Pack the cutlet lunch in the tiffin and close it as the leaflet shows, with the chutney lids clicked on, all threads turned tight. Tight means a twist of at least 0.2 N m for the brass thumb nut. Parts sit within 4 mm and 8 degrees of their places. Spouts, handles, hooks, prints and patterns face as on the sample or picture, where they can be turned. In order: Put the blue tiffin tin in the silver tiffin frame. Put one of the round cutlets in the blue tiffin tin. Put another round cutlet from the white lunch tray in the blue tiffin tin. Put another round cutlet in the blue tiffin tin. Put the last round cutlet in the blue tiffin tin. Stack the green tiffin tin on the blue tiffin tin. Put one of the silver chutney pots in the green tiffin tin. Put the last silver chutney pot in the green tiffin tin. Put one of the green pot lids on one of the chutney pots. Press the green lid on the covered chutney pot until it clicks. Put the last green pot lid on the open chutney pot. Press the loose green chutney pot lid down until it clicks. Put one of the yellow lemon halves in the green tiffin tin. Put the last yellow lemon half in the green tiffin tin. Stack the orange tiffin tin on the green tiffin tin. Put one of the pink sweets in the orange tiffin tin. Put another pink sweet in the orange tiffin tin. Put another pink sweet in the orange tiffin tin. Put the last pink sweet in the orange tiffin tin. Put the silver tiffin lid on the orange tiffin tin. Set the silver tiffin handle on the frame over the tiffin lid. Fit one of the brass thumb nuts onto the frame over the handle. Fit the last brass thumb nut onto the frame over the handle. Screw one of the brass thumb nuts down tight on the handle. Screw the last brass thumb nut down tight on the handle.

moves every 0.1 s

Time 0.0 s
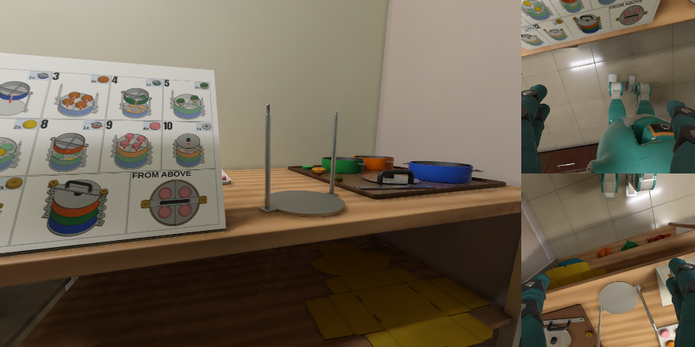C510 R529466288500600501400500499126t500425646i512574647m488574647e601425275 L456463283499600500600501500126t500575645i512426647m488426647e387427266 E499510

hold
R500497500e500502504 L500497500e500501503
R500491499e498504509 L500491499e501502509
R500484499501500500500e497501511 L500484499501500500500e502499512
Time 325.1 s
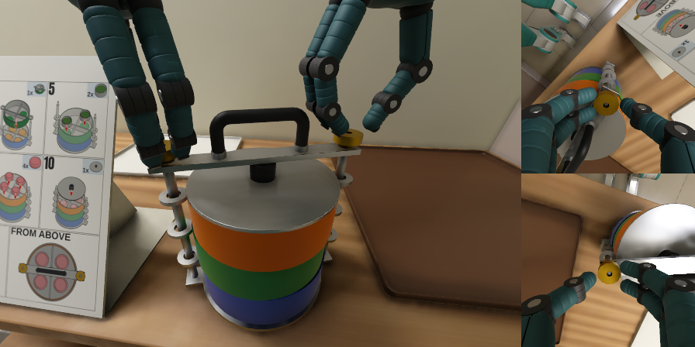C531 R522514298495600499405495470026t500478645i512521646m488521646e596467276 L477519289505600501434503575024t500521646i512480647m488480646e416420265 E499530

R500500501503441501500 L500501500497488501500t500494500i500505500m500504500
R499502501503440501500 L500501500497498501500t500497499i500501500m500501500
R499504501503441500500e499501501 L500501500498504501500t500494497i500503498m500504498
R499505500503441500500 L501501500499524501500t500491495i500506497m500507497
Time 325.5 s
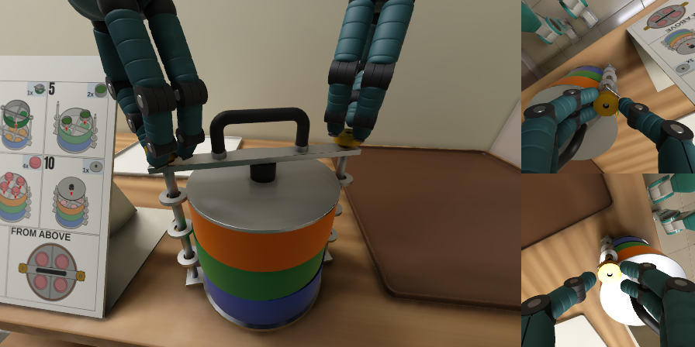C531 R522515298495600499463497407026t500478645i512521646m488521646e596469276 L477519289503600498428504569021t500519646i512482647m488481647e417420266 E499530

R499505500502441501500 L501501500499546501500t500490496i500507497m500508497
R499505499502441501500 L502501501500557500500m500507498e496513507
R499505500503445500500t500504500i500496500m500496500 L502500500500559500500
R499503500501465498500 L502500500500559500500
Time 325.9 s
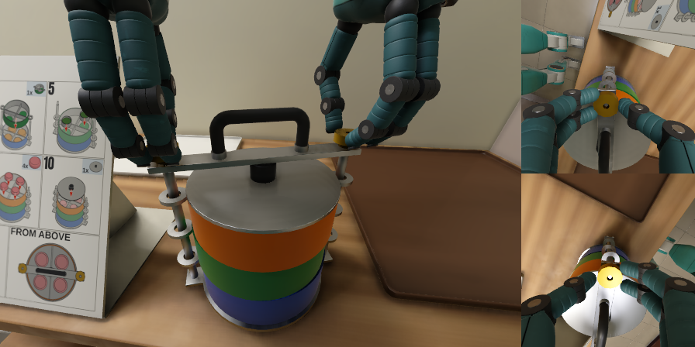C531 R521517298495600499546502411025t500479645i512521646m488520646e595471276 L478519289500600496496504600020t500519645i512483646m488482646e415426269 E499530

R499502500498487496500t500505500i500496500m500496500 L502501499500559500500
R499500500498498495500t500501500i500499500m500500501 L502501499500558500500e499509505
R499501500499504496500t500504499i500497499m500498499 L502501498500559500500
R501501500499525497500t500507497i500494498m500494498 L502500498500559500500
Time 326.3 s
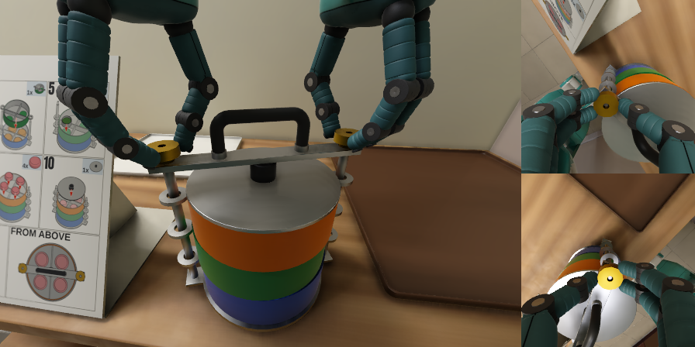C531 R521517298501600497554496416021t500481646i512519647m488519647e591470278 L478519289497600497574504567019t500519645i512482646m488481646e414430271 E499530

R501501500500547499500t500506498i500495498 L501500498500559500500e497508503
R501501500501557500500t500507497i500494498 L501501498501559500500
R502500500500559500500t500506498e506497497 L500501497501559500500
R502501500500559500500 L500501497500558500500
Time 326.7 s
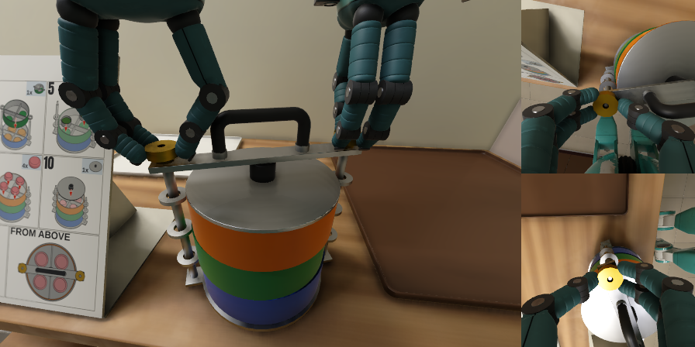C531 R521518298499600496480496402019t500482645i512518646m488518646e593470277 L479519288496600501599504487019t500518645i512482646m488481646e412434272 E499530

R501501499500559500500 L499501498500558501500e495507501
R501500499500559500500t500507498m500494498 L499501498500559501500
R501500499500559500500t500508497i500493498m500493498 L499501498500559500500e492507499
R501501498500560499500t500509497m500492498 L498501499500559500500
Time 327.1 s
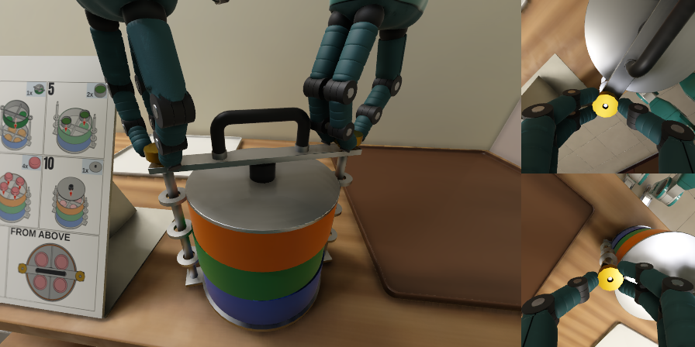C531 R522518298496600498412495452019t500482645i512518646m488518646e595470276 L478519288498600504554504416019t500518645i512482646m488481646e410437272 E499530

R501500498500559499500i500492498 L498501499500559500500
R500500498500559500500t500508497i500493498m500493498 L498501499500559500500e491507499
R500500498501560500500t500509497e502495500 L498501500500559501500
R499500498501559500500 L498501500500559501500
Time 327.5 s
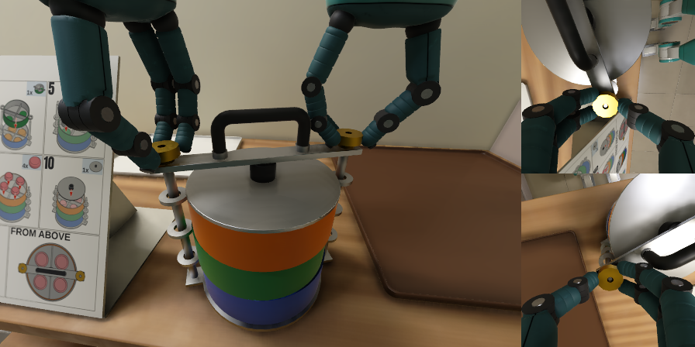C531 R522518297496600501404495527018t500482645i512518646m488518646e596468276 L478519288501600504480505402019t500518645i512482646m488481646e406440272 E499530

R499500499500559500500m500492497 L498501501500559500500
R499501499500559500500 L498501501500558500500e494509500
R499501499500559500500 L499500501500554500500
R498500499500560500500 L500501501500535500500
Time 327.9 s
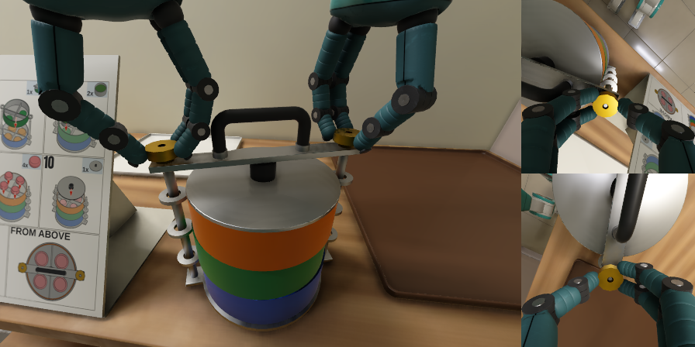C531 R522518297498600504469495595018t500483645i512518646m488518646e595467277 L477519288504600502409505460019t500518645i512482646m488481646e403444272 E499530

R498500500500560500500e494495502 L500501501500513500500
R498500500500559500500
R498500500500559500500
R499501501500559499500 L500501500
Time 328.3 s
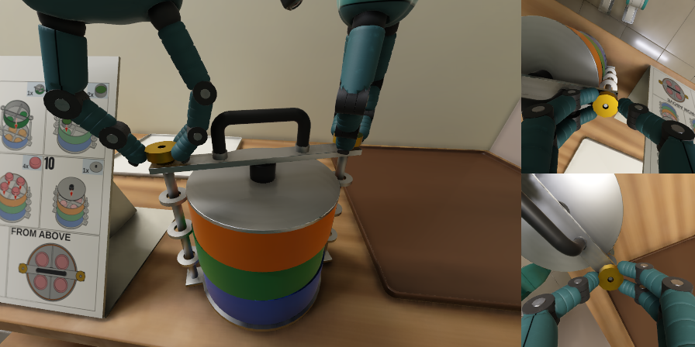C531 R521518297502600504554496584018t500483645i512518646m488518646e592466278 L477519288504600502405505470019t500518645i512482646m488481646e403445272 E499530

R499501501500559499500
R499500501501559500500t500507498m500493498
R500500501501556500500e498497501
R500500501500535500500t500508497
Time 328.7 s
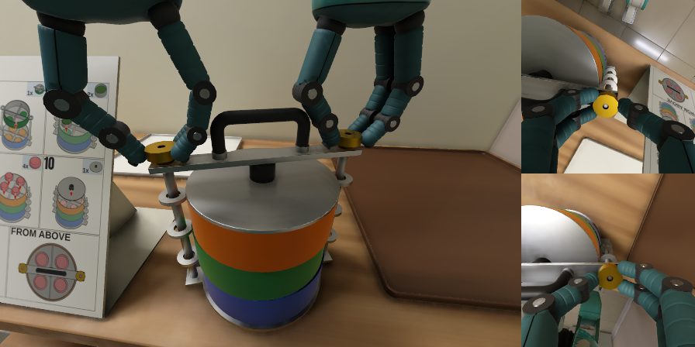C531 R521518297504600501599496515018t500482645i512518646m488517646e591466278 L477519288504600502405505470019t500518645i512482646m488481646e403445272 E499530

R499502501500514499500
hold
hold
R501500500500500503500t500507497i500495498m500494498 L500500500t500493498i500505499m500506498
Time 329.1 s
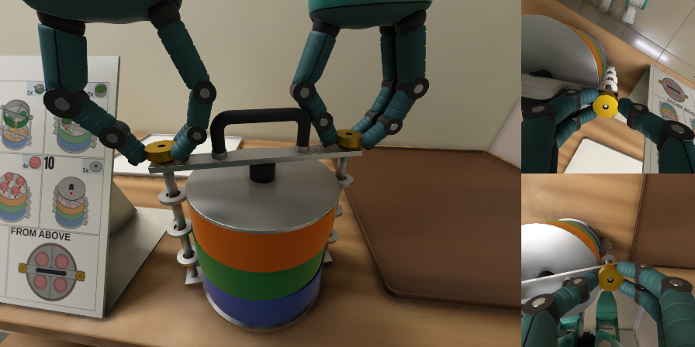C531 R521518297504600500600496503018t500482645i512517646m488518646e591466278 L477519288504600502405505470019t500518645i512482646m488481646e403445272 E499530

R501498499499499506500t500502499i500498499m500498499 L500499500499496499500t500498500i500502500m500502500
R501496499499490507500t500499500i500501500m500501500 L500496499498477499500t500501500i500499500m500499500
R501493499500480506500t500498500i500502500m500503500 L500493499498457499500t500502500i500498500m500498500e501490497
R500491499501475503500i500502500 L500491499498447499500e502486496
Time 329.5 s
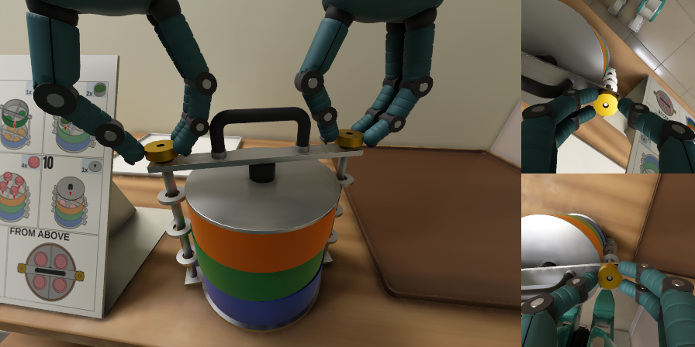C531 R521516297496600499598505518022t500480645i512519646m488519646e595467276 L477518288505600501419505441022t500519646i512481646m488479647e403443271 E499530

R500493499501474501500 L501492499497445499500e502488496
R500496500501475500500t500499500 L501496500496445499500t500501500m500501500e503491498
R500499501501475500500t500499500i500501500 L501499501497445499500t500501500m500501500e503491498
R500501500501475500500t500499500 L501501500497445499500t500501500
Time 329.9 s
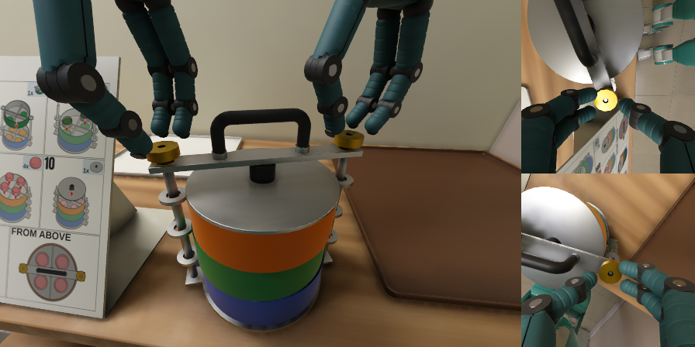C531 R521514297495600499584504554024t500479645i512520646m488521646e595466276 L478516288505600501488501401024t500521646i512480646m488479646e404439270 E499530

R501499500501474501500t500499500 L501499500497445499500t500501500
R501500499501475501500 L501500500497445499500e504491498
R501501499501475500500 L501500500497445500500
R500500500501475500500 L501500501497445500500
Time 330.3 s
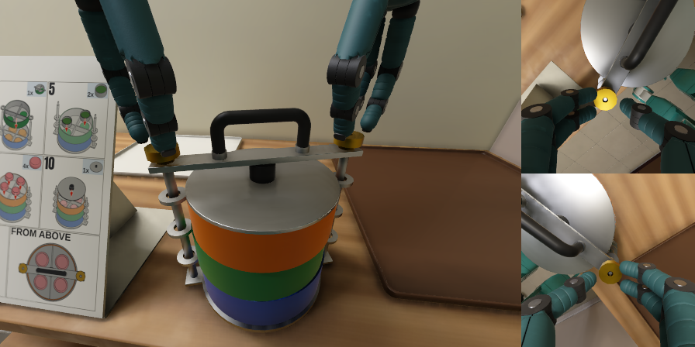C531 R521514296495600499558504581025t500478645i512521646m488521646e596467276 L478516288505600501564497423025t500522646i512480646m488480646e406435269 E499530

R500501500501474500500 L501500501497445499500e504491498
R500500500501474500500 L500500501497444499500
R500500500501475501500 L500500501497445499500
R500500500501475501500 L500500501497445499500e505490497
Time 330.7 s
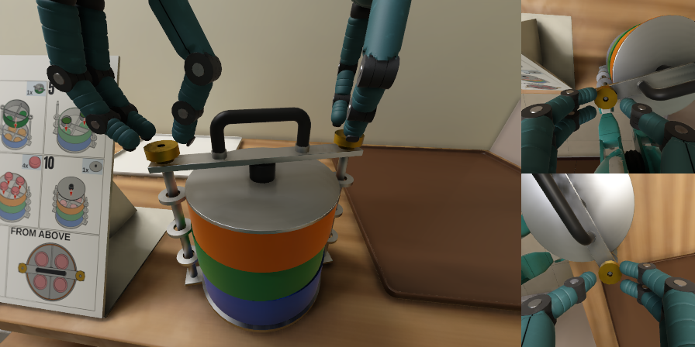C531 R521514296495600499524502597025t500478645i512521646m488521646e595468276 L478515288505600501600495495025t500522646i512480646m488480646e407432269 E499530

R501500500501475500500 L500500501497445499500i500499500
R501500500501474500500 L500500501497445500500
R500501500501474500500 L500500501497445500500e507489497
R500501500501475500500 L499500501497445499500
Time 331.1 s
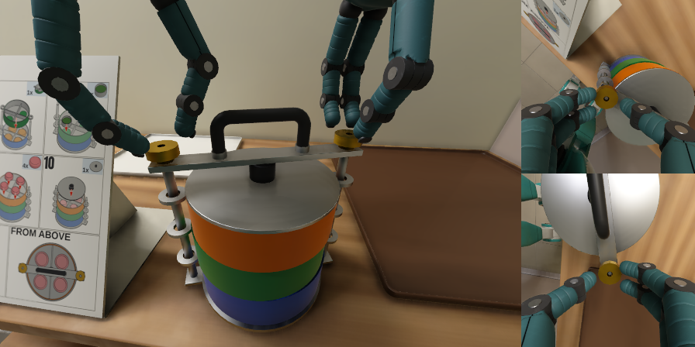C531 R521514296495600499485500599025t500478645i512521646m488521646e595468276 L478516289505600501572496569025t500522646i512479646m488480646e410427267 E499530

R501500500501475501500 L499500501497445499500
R501502500501475501500 L499502500497445499500e508488496
R501503500501474500500 L499503500497444499500
R500505500502474500500 L499505500497445499500
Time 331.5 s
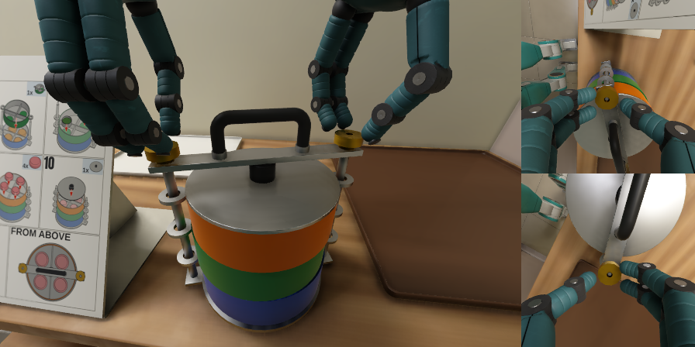C531 R522515296495600499450498586025t500478645i512521646m488521646e596469276 L478516289506600501498499600025t500522646i512479646m488480646e412422265 E499530

R500506500501475500500 L499506500497445500500
R500506500501475500500 L499506500497445500500e513488497
R501505501501476501500 L499505500497448499500e513486495
R501503500501485501500 L500503500498467499500e507492497
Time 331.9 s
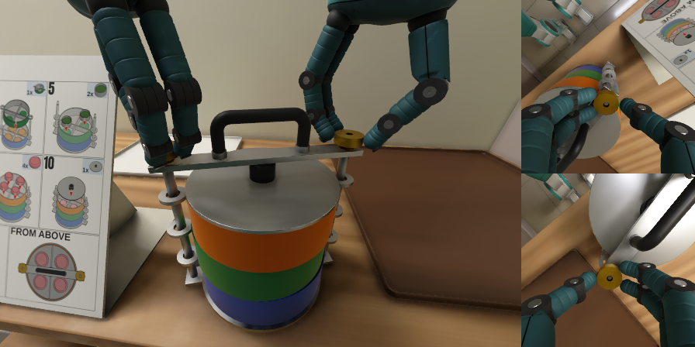C531 R522517297495600499422497562025t500478645i512521646m488521646e596471276 L477519289505600501427503568025t500522646i512479646m488480646e417418264 E499530

R500501500
hold
L500500500500500500500
hold
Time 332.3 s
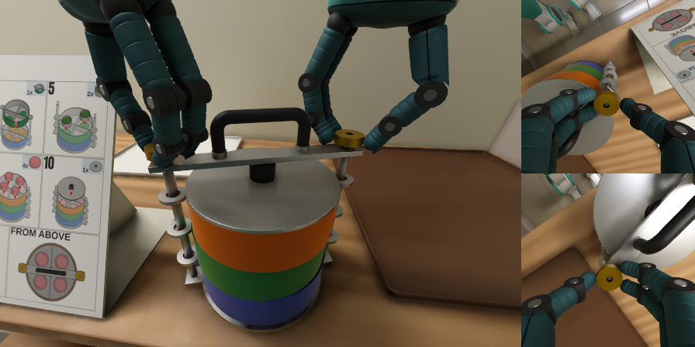C531 R522518297495600499419496559026t500478645i512521646m488521646e596471276 L477519289505600501420504560025t500522646i512479646m488480646e418417264 E499530

hold
hold
R500501499502500499500 L499500500498500501500
R499501499503500498500t500504500i500496500m500497500 L499501500497500502500t500496500i500504500m500504500
Rt500505500i500495500m500496500 Lt500495500
